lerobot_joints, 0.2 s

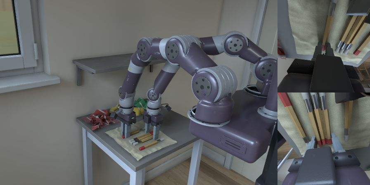R joints -33 58 32 64 0 27 -55, 436 52 796, 0 0 -100, 100 -4 0, 50. L joints -4 60 26 67 0 27 -87, 510 160 801, -1 0 -100, -100 1 1, 17. Torso joints 773. Base. Camera -284 803 1407, 70 -63 -35, -66 -75 5
{"right_j1.pos": -32.7, "right_j2.pos": 57.8, "right_j3.pos": 32.1, "right_j4.pos": 63.6, "right_j5.pos": -0.1, "right_j6.pos": 26.6, "right_j7.pos": -54.8, "right_grip.pos": 53, "left_j1.pos": -3.7, "left_j2.pos": 60.0, "left_j3.pos": 26.2, "left_j4.pos": 67.1, "left_j5.pos": -0.1, "left_j6.pos": 27.0, "left_j7.pos": -86.6, "left_grip.pos": 18, "t1.pos": 773.1, "forward.pos": 0.0, "left.pos": 0.0, "turn_left.pos": 0.0}

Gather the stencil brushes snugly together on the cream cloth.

{"right_j1.pos": -32.7, "right_j2.pos": 57.8, "right_j3.pos": 32.1, "right_j4.pos": 63.6, "right_j5.pos": 0.0, "right_j6.pos": 26.6, "right_j7.pos": -54.9, "right_grip.pos": 51, "left_j1.pos": -3.7, "left_j2.pos": 60.0, "left_j3.pos": 26.2, "left_j4.pos": 67.1, "left_j5.pos": -0.1, "left_j6.pos": 27.1, "left_j7.pos": -86.6, "left_grip.pos": 12, "t1.pos": 773.1, "forward.pos": -0.1, "left.pos": -0.1, "turn_left.pos": 0.0}
